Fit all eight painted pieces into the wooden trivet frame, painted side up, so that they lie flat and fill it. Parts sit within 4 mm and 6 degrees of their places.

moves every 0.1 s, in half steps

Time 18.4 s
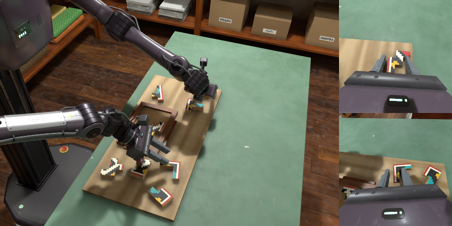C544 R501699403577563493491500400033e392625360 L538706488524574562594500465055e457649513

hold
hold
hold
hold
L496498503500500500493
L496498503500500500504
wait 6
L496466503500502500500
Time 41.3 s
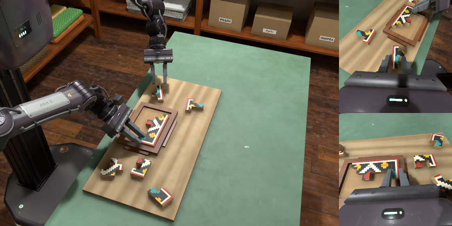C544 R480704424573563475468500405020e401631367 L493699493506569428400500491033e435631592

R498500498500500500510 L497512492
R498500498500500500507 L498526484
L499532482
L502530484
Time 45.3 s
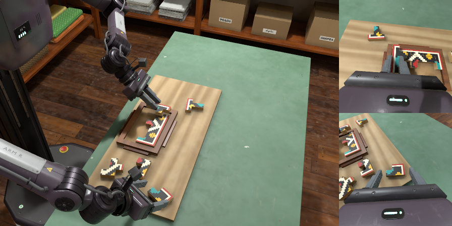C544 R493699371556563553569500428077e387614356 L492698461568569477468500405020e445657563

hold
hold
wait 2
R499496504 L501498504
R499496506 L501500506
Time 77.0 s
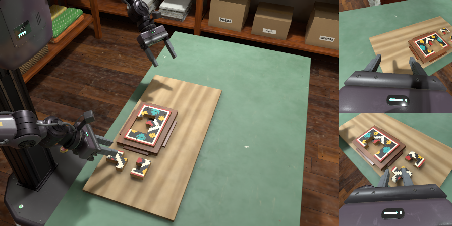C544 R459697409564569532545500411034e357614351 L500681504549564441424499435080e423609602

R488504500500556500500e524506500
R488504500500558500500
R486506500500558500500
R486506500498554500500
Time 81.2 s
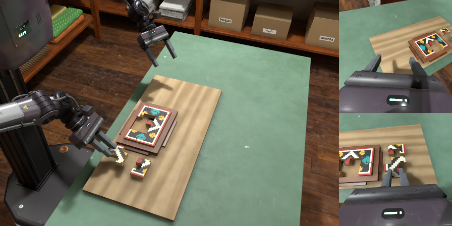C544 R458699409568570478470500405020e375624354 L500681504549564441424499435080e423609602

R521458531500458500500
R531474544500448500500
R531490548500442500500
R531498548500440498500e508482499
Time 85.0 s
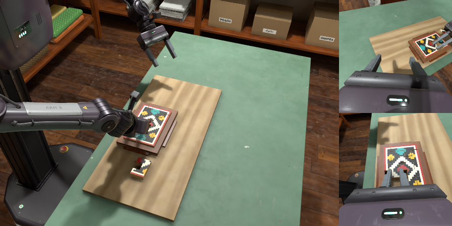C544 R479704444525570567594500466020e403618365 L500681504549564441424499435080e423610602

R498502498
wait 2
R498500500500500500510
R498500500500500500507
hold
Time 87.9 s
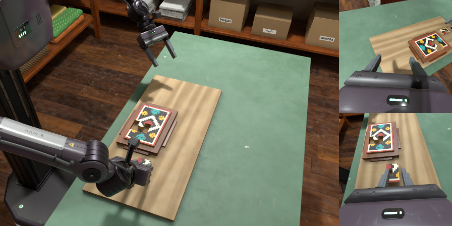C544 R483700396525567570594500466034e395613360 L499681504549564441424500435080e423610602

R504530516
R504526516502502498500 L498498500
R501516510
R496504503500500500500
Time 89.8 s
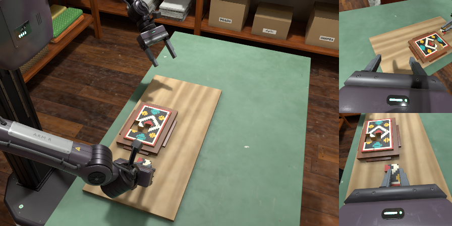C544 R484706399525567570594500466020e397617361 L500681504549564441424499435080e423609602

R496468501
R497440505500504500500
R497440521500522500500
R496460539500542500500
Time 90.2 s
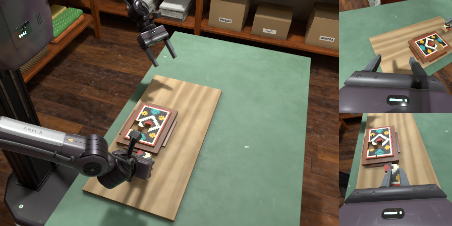C544 R484697401530567568591500459020e392613358 L500681504549564441424499435080e423609602

R495476547500554500500e438506475
R495488549500558498500e449508483
R496496551500560498500
R495498549502560500500
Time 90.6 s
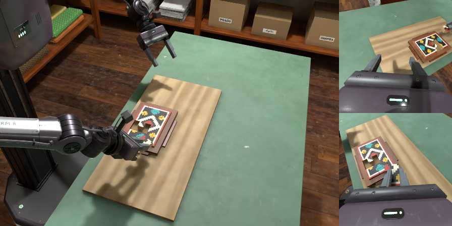C544 R483694412556567549566500425020e380615353 L499681504549564441424500435080e423609602

R495496547502560500500
R493496548500562500500
R491498548498562500500
R489498546498560500500
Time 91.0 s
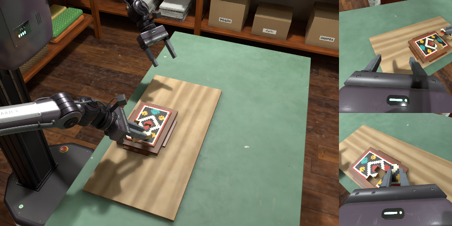C544 R482693422570567523531501405020e384620355 L499681504549564441424500435080e423609602

R488498544500560500500
R486498543500560500500
R488498538498552498500
R491498532498542498500
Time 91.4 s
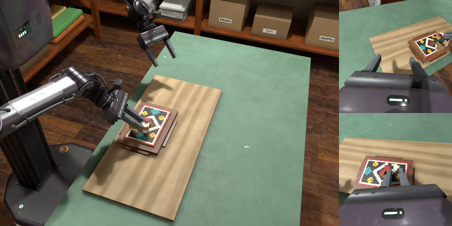C544 R480693432574567491488501401020e399633367 L500681504549564441424499435080e423609602

R491504522500536500500
R491520509500524500500
R492530503498512500500
R498520500498506500500
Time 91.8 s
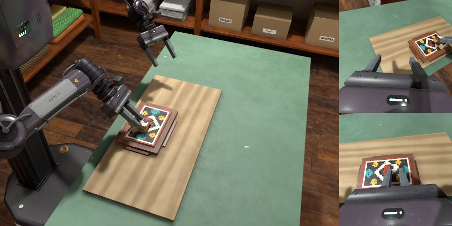C544 R478697437570566474466500406020e402649378 L500681504549564441424499435080e423609602

R498510498500502500500
R498504498
hold
hold
hold
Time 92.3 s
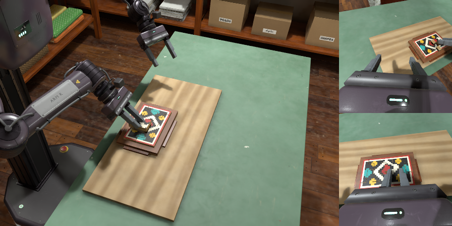C544 R478698437570567474465500406020e402649379 L500681504549564441424499435080e423609602

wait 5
R498500498
R498502498
R496504499
R496506499
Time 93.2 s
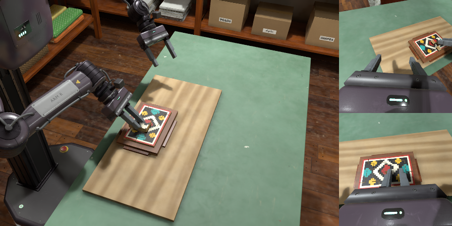C544 R478699437570567474465500406020e403648378 L500681504549564441424499435080e423609602

R498508498
R498508498
R498508500
R498510500
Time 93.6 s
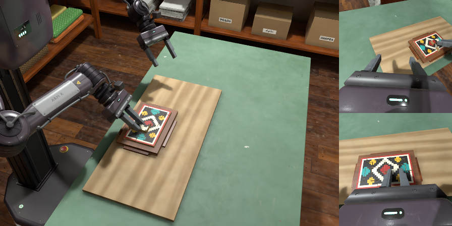C544 R478701437570567474465500406020e404646378 L500681504549564441424499435080e423609602

hold
hold
hold
R496500499500500500510
R498500498500500500507
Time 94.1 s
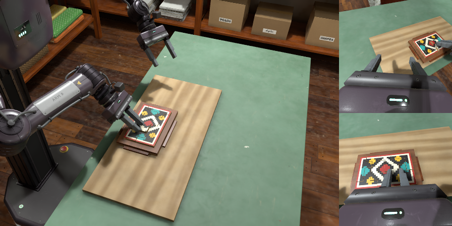C544 R478702437570567474465500406020e405645378 L500681504549564441424499435080e423609602

hold
hold
hold
hold
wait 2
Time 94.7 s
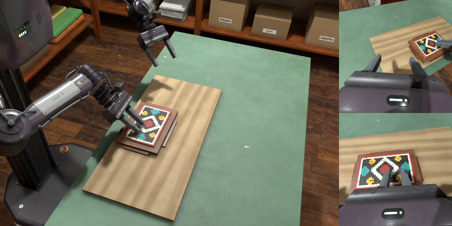C544 R478702437570567474465500406027e405645378 L500681504549564441424499435080e423609602

R491470495500498500540
R483444484500494500540
R472448450500484498540e456452436
R465462416498476498540e438374386
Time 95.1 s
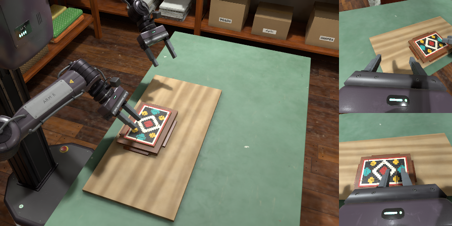C544 R475694432572566478471500404037e398643371 L500681504549564441424499435080e423610602

R461468399500470498540e396348386
R458470397502468498529
R459468399502468498500
R461468401502468498500
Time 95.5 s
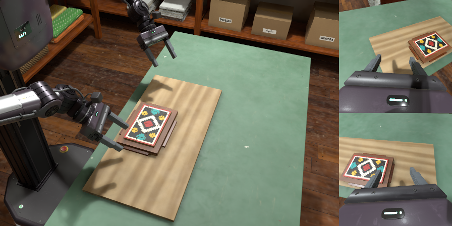C544 R467688410575566495493500400081e370617352 L499681504549564441424500435080e423610602

R461470403500468498500
R462472409500470498500
R469480428500478498500
R479488453500486498500
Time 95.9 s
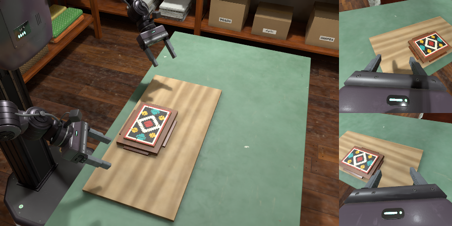C544 R459682391576564511514500401081e341611353 L499681504549564441424500435080e423610602

R490492475500492500500
R496496488500496500500
R497498496
hold
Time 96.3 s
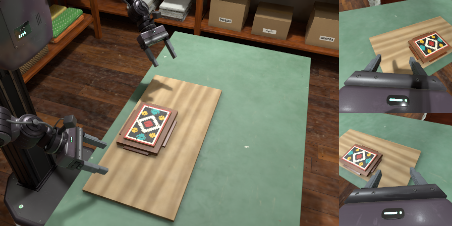C544 R458681387575564514518500402081e338611354 L500681504549564441424499435080e423610602

hold
hold
hold
hold
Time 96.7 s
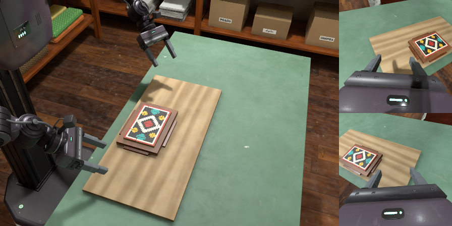C544 R458681387576564514518500402081e338611354 L499681504549564441424500435080e423610602

hold
hold
hold
hold
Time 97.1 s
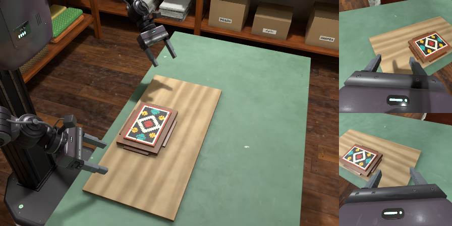C544 R458681387575564514518500402081e338611354 L500681504549564441424500435080e423610602

done
